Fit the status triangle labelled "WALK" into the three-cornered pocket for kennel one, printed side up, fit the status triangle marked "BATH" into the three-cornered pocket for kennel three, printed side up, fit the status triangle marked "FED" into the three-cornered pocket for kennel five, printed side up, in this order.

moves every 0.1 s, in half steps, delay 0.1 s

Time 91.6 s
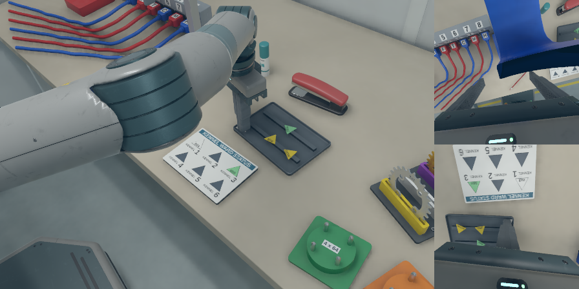C548 R499669408500600500449500586000e472574332 L444609466500600500557500418128e364558493

hold
R498506497500492500500
R498506497500484500500
R498506494500474500500
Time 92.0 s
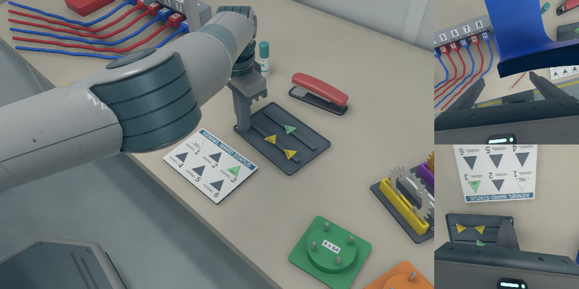C548 R499669408500600500446500584000e472575332 L444609466500600500557500418128e365558493

R501506492500468500500
R503506488500468500500
R507506482500472500500
R510506480500480500500
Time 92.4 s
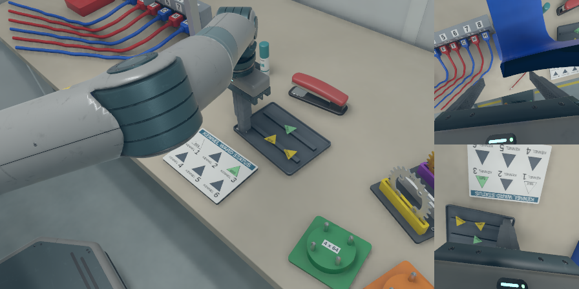C548 R500669407500600500432500574000e473576330 L444609466500600500557500418128e364558493

R512506479500486500500
R513506481
R511506482500494500500
R508506487
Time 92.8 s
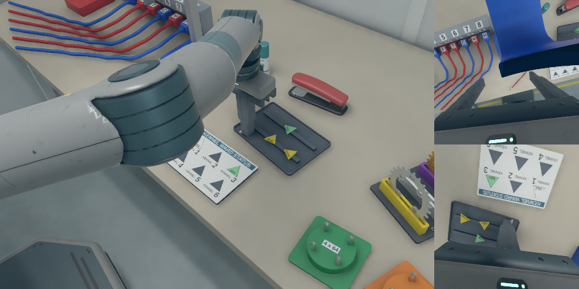C548 R502669404500600501428499569000e473576327 L444609466500600500557500418128e365558493

R506506491
hold
R501504494
R499498496
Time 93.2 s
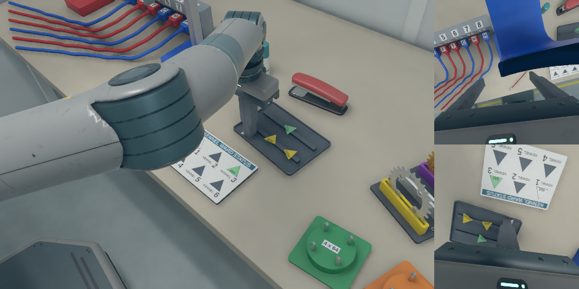C548 R503669404500600501427499569000e473576327 L444609466500600500557500418128e365558493

R499490496
R499482498
R497474500499502498500
R495476504499512498500
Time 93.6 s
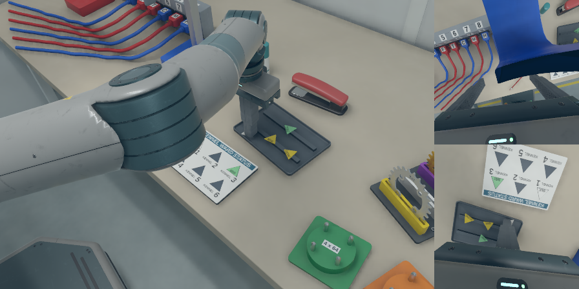C548 R503668403500600500427500569000e473575326 L444609466500600500557500418128e365558493

R494482505500522500535
R492492506500530500500
R492496506500532500500
R494498505500524500500
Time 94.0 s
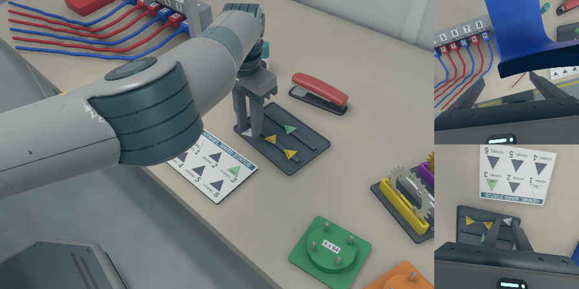C548 R502666404500600500438500579035e473574327 L444609466500600500557500418128e364558493

hold
hold
R497498500500502500500
hold
hold
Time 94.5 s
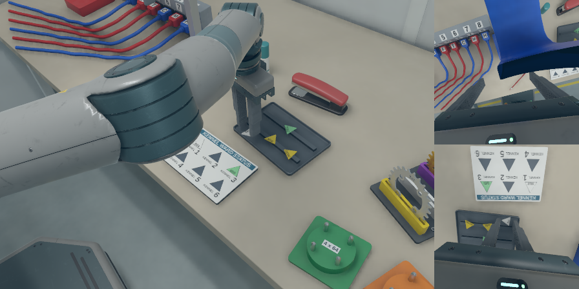C548 R502666404500600500443500582035e473574327 L444609466500600500557500418128e364558493

hold
R499502498
R498504497
R499510496500502500500
R499514496
R499518496
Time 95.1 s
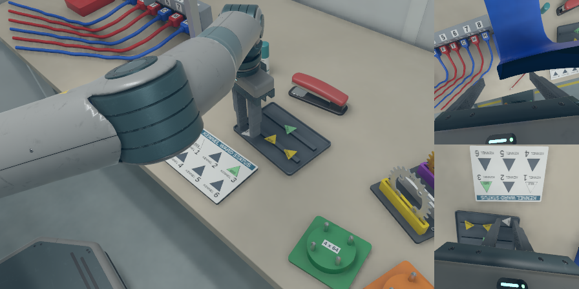C548 R502667404500600500444500583035e473575327 L444609466500600500557500418128e364558493

R499516498
R497512500
hold
hold
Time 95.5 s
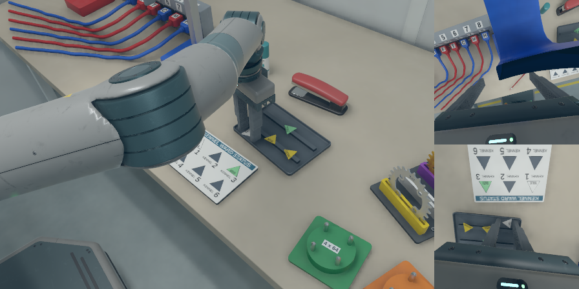C548 R502670404500600500444500583035e473576327 L444609466500600500557500418128e364558493

hold
R497498500
hold
R497498500500500500487
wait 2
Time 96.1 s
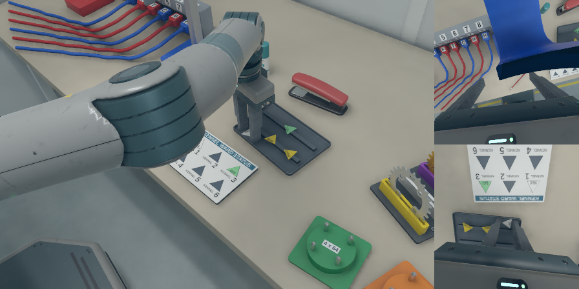C548 R502670404500600500444500583025e473576327 L444609466500600500557500418128e364558493

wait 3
R497490500
R497480500e498490507
R495464496500494500500e497480502
R490454493500484500500
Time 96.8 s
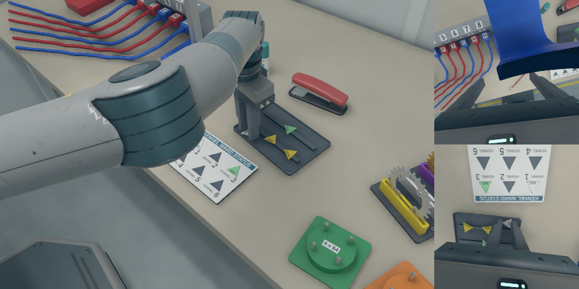C548 R502668404500600500444500583025e473574327 L444609466500600500557500418128e364558493

R479456485500468500500
R469464475500450500500
R457478465500430500500
R448488456500412500500
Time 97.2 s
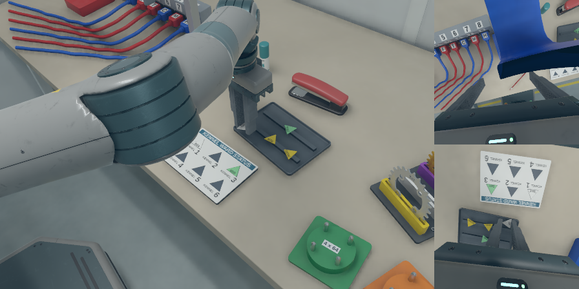C548 R499662401500600500428500570025e473570321 L444609466500600500557500418128e364558493

R442496451500402500500
R439498451498396501500e500502446
R438498449498396501500e499504448
R439498451498396501500e498502450
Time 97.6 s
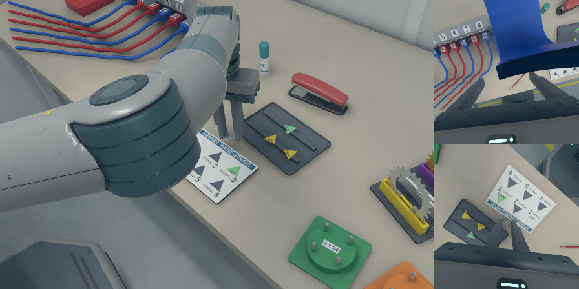C548 R489661393501600500402500520025e473570311 L444609466500600500557500418128e364558493

R439498451498396501500e497504445
R439498451498398501500e496506448
R445504456498410501500e498510460
R454514464500424503500e499512471
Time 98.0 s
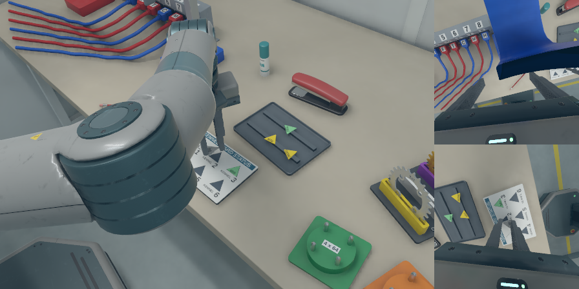C548 R479661385501600500408501461025e472571302 L444609466500600500557500418128e365558493

R467528475500446503500
R477536482498464501500
R486530491500482500500
R492518496500492500500
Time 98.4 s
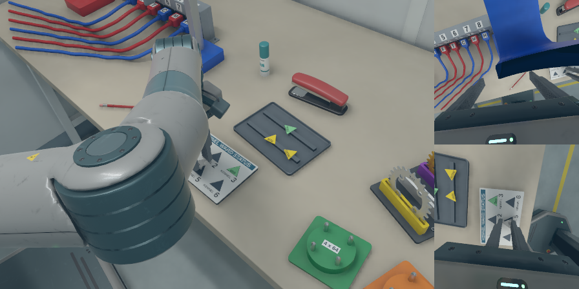C548 R474666380500600500425500434025e472573299 L444609466500600500557500418128e365558493

R496508498
hold
hold
hold
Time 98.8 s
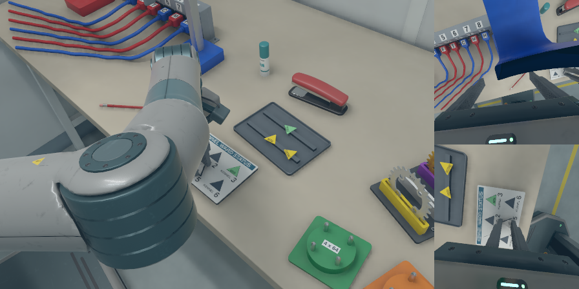C548 R474668380500600500426500433025e472574299 L444609466500600500557500418128e365558493

hold
R498500501
R498502501
R498502501500498500500
R497502500
hold
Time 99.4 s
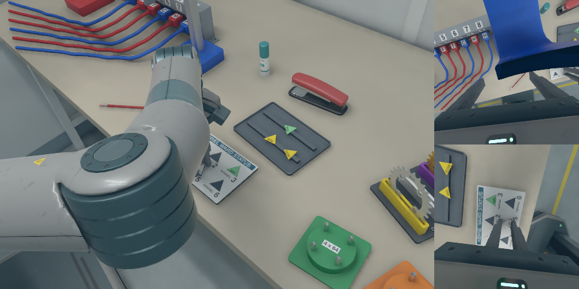C548 R474669380500600500426500432025e472575299 L444609466500600500557500418128e365558493

R497500500
hold
hold
R498498501500500500509
hold
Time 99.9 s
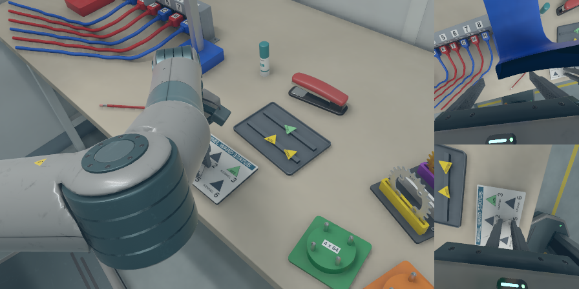C548 R474669380500600500427500432025e472575299 L444609466500600500557500418128e365558493

hold
hold
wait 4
R497492500
R499482498
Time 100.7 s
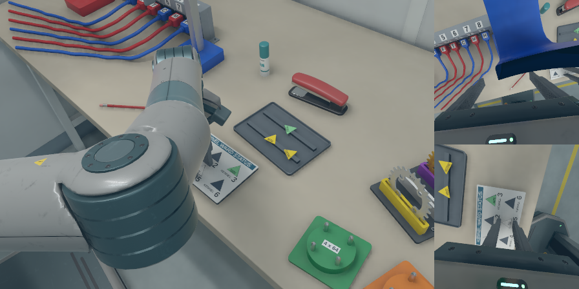C548 R474669380499600500427500432033e472575299 L444609466500600500557500418128e365558493

R501464492
R506446481
R514424462
R526408441
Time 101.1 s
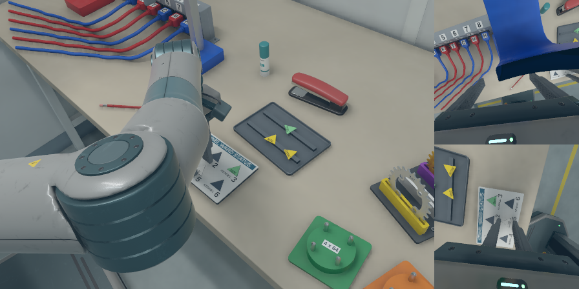C548 R475663378499600500427500432034e471572295 L444609466500600500557500418128e365558493

R537396416e470468413
R546396397e464472404
R546406397
R539422412
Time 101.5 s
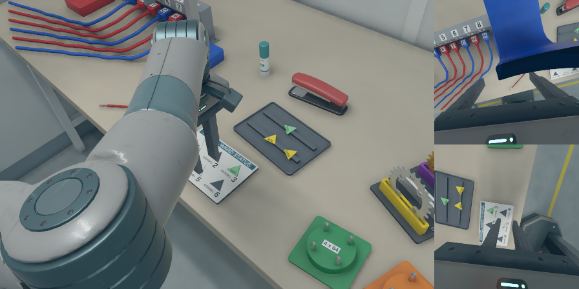C548 R482646364500600501427500432034e465567279 L444609466500600500557500418128e365558493

R529442434
R518462457
R509478478
R503490490499500498500
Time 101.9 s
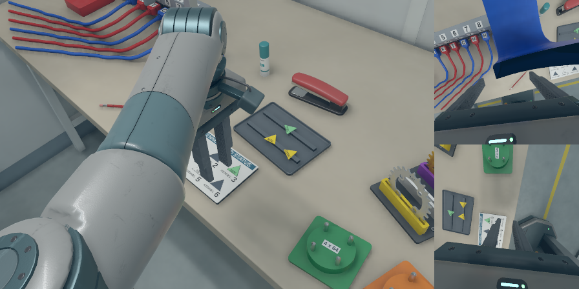C548 R487637353499600501427500432034e462567271 L444609466500600500557500418128e365558493

hold
hold
hold
hold
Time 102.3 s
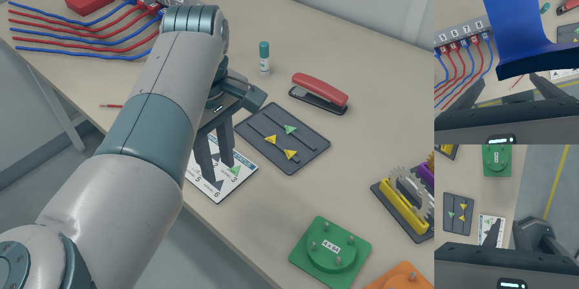C548 R487637353500600500427500432034e462567271 L444609466500600500557500418128e365558493

hold
hold
hold
hold
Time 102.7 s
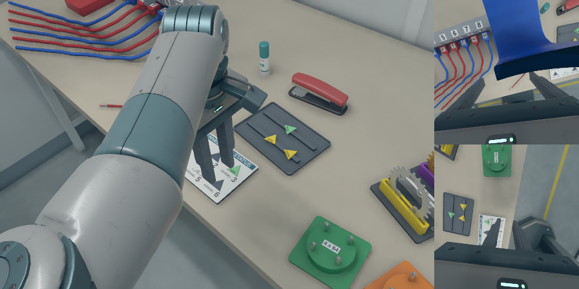C548 R487637352500600500427500432034e462567271 L444609466500600500557500418128e365558493

hold
hold
hold
hold
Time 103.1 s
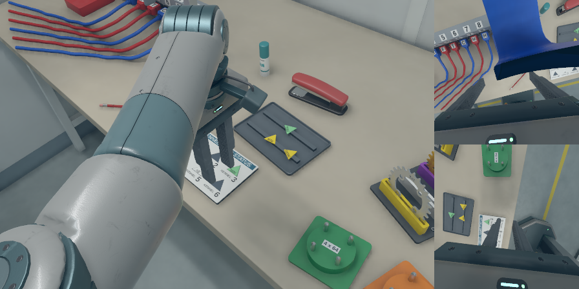C548 R487637352500600500427500432034e462567271 L444609466500600500557500418128e365558493

done
